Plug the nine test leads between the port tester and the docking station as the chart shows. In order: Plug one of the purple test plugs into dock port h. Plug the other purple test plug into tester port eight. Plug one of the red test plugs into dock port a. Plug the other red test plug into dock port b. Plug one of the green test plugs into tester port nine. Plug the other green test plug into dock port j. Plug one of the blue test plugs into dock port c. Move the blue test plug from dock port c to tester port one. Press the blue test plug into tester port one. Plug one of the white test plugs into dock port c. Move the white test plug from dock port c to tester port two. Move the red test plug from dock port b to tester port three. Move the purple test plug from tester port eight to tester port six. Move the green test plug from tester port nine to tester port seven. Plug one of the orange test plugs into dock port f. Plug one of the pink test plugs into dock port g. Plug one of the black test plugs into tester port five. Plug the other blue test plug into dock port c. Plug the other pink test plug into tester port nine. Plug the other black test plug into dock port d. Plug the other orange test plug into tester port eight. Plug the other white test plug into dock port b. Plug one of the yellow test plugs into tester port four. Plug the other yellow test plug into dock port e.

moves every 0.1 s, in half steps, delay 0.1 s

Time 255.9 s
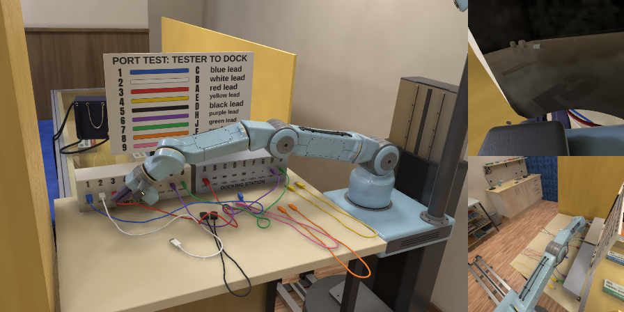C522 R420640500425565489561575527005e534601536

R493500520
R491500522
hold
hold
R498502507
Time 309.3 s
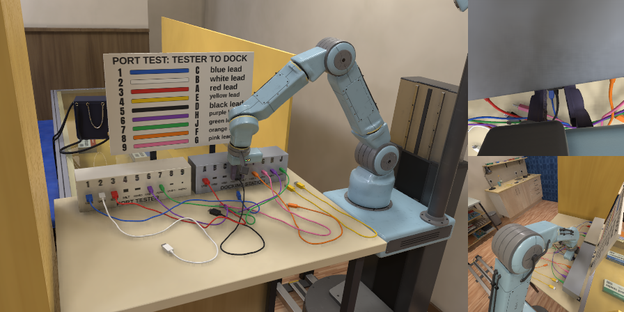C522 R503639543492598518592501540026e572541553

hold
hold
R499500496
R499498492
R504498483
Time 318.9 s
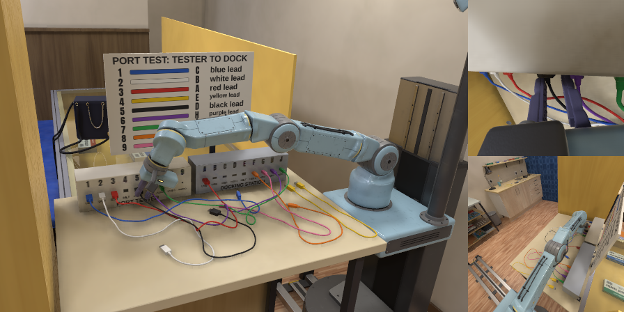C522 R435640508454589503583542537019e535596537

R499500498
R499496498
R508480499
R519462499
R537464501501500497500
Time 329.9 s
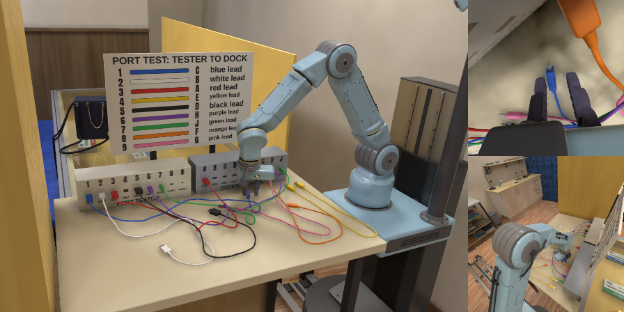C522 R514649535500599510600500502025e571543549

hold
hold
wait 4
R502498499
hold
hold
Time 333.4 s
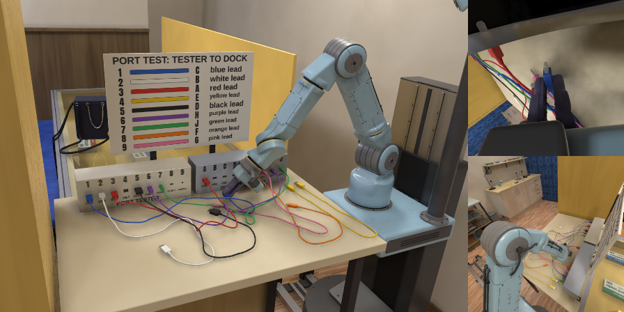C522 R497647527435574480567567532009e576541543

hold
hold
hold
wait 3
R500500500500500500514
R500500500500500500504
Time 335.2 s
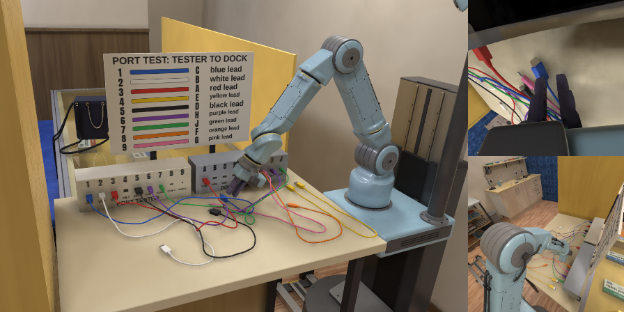C522 R500646528455589491580544541013e574540553

R494496496524488472500
R496498491524488472500
R495500493524488472500
R495498493524488474500
R495498493523490476500
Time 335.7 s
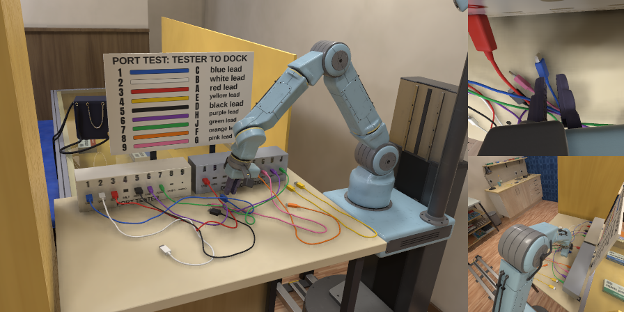C522 R499644526479598508581512558013e566545552

R498498494513494484500
R497500499504498494500
hold
hold
hold
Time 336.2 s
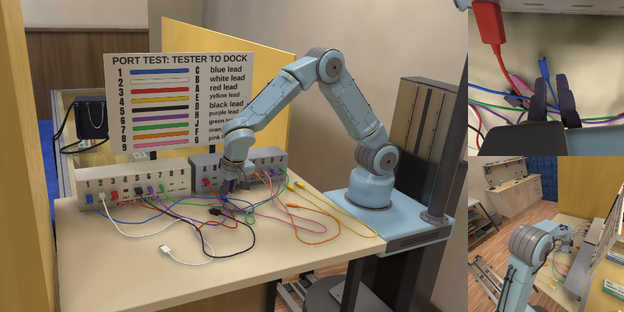C522 R498644525488598516579500561013e564548550

hold
R505502496489500511497
R508504493478500521500
R509502495474502527500
R506502493474502527500
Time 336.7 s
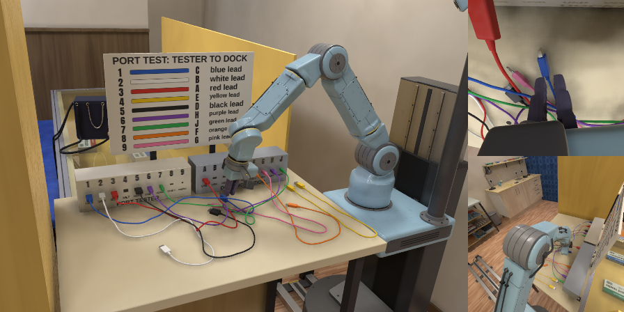C522 R499645524475597503578518560010e568543553

R505502492475500524500
R504504494475500524500
R500510494478500521500
R498512494485500516500
R499510496493500509500
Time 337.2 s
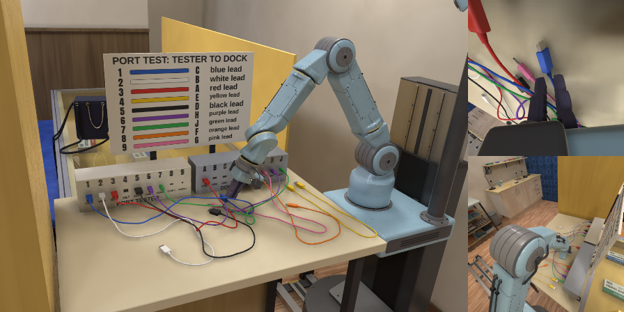C522 R500647523456588484572545553010e572541554

R499504498
hold
hold
R500504500499494498500
R497506499499490498500
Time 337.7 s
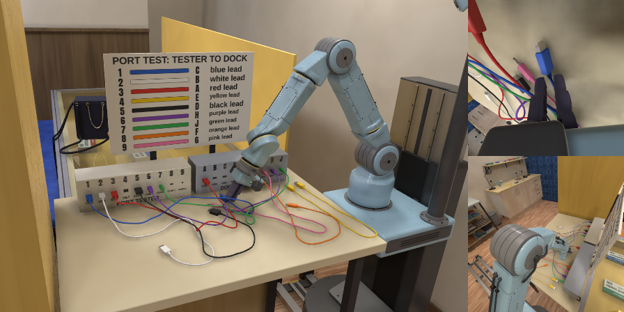C522 R500648522456588482571547553010e571541555

R496508500
R499508496
R499506498
hold
hold
R497506499499498496500
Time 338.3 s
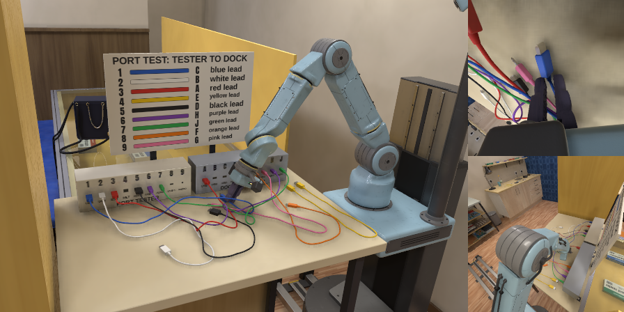C522 R499649522456588481569546555010e570542556

R497506497500496494500
R497506497500498494500
hold
hold
R497506499500500500490
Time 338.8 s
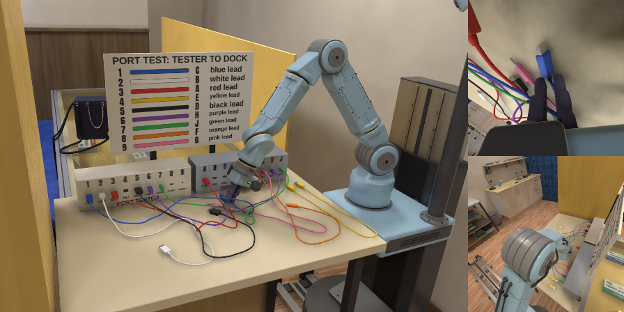C522 R499649522460589480570544556010e568542559

hold
R497504499
hold
hold
hold
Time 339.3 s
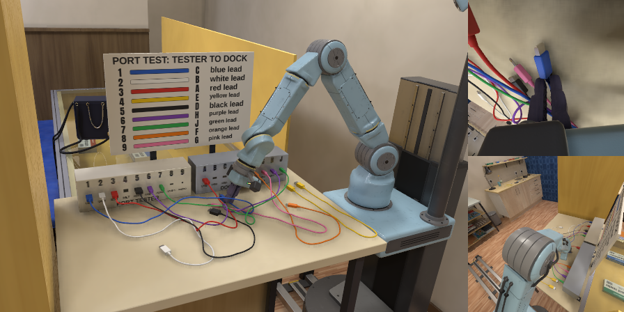C522 R499649522460589480570544556006e567543559

R503492501503500497500
R503482503505502492500
R504476505511504483500e497498520
R505480507514504475500e489506515
R505482507517504470500
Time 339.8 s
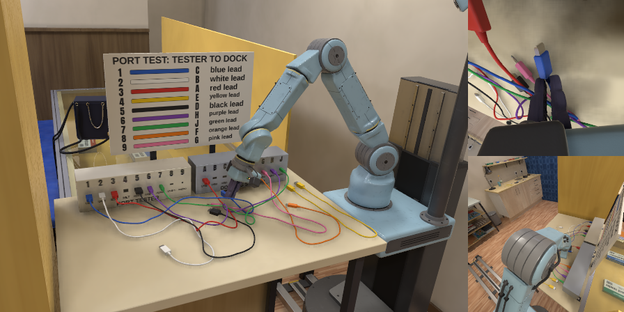C522 R500645523470595488576531558006e567542562

R507484506518506468500
R507486508518506469500
R507486508518504470500
R506488511518504468500
R506490511518506468500
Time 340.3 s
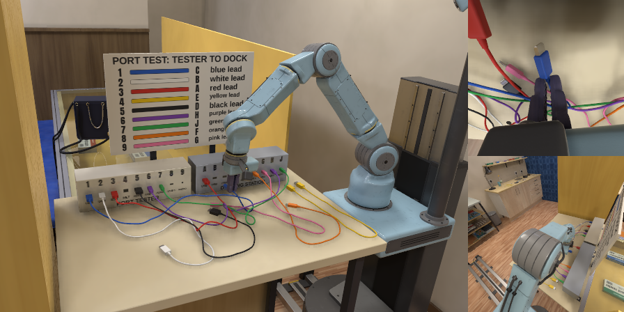C522 R502641525499600505582498557006e562547559

R508490510518506469500
R508490510518506469500
R506494511518504470500
R504496511518504469500
R504496511520506469500
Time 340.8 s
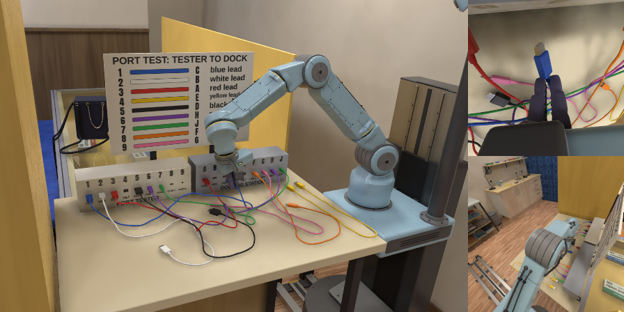C522 R503638528528594521580465550006e554555553

R502498510518506470500
R500500506510504481500
hold
hold
R500502500
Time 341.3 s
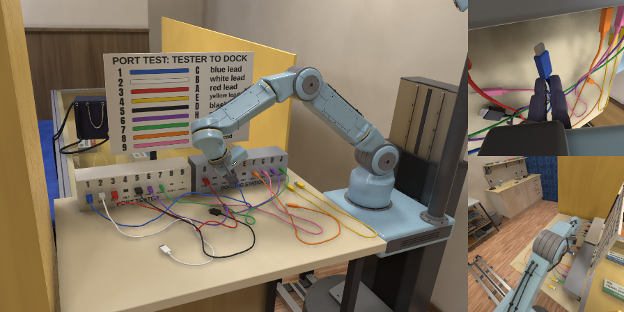C522 R504638529541587528575450544006e550561550

hold
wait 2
R500502500
Re493496505
Re491490505
Re492486501
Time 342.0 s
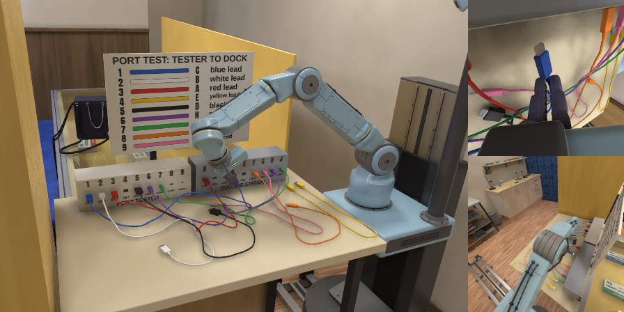C522 R504638529541587528575450544006e549560550

Re491486499
Re490484497
Re489482498
Re489480498
R498502501e488480496
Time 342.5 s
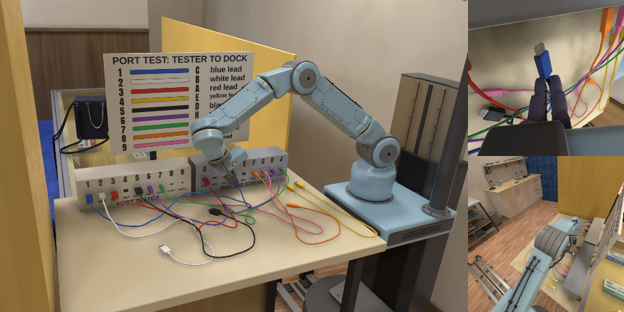C522 R504638529541587528575450544006e546556550

Re486480497
Re487480499
Re489480498
Re488482496
Re488482496
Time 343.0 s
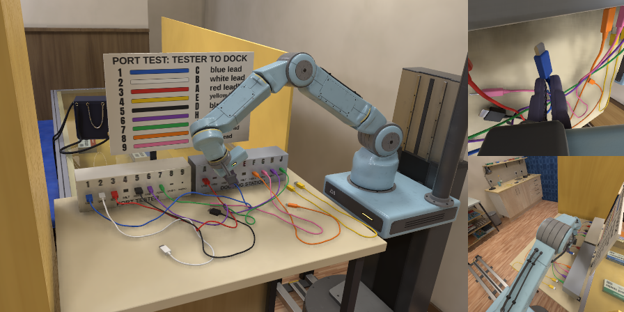C522 R504638529541587528575450544006e543550549

Re488482496
Re489482498
Re489484498
Re489484498
Re488484496
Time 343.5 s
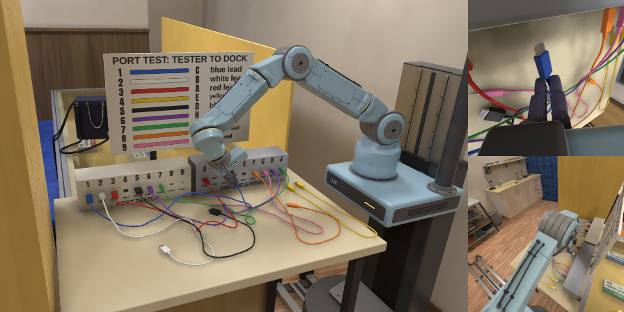C522 R504638529541587528575450544006e540546548

Re488484496
R500498500e489486498
Re491488499
Re495492498
Re497496497
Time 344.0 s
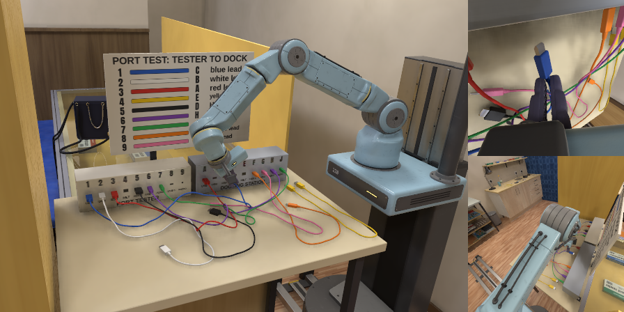C522 R504638529541587528575450544006e537542548

R500498500
hold
hold
hold
R499500503504500494500
R498502505510500486500
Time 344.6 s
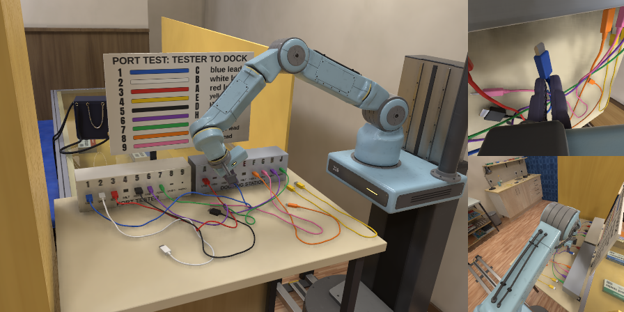C522 R504638530541586528575450543006e537543547

R496502506513502478500
R495502508514504475500
R495504508515504473500
R497504508517504472500
R498504505517504472500
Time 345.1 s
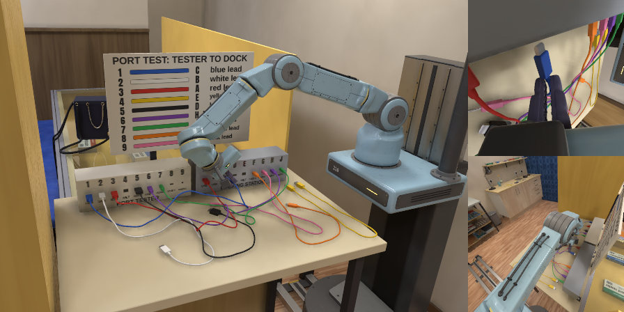C522 R502639532560571537563430534006e533558541

R498502505516504475500
R498502505515504477500
R499502503512502481500
R501502502509502484500
R500502500507502489500
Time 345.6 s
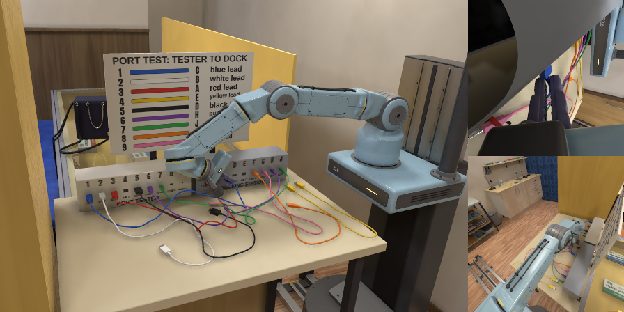C522 R502639533574552543547415522006e531575536

hold
hold
hold
hold
R498502505
R495502510
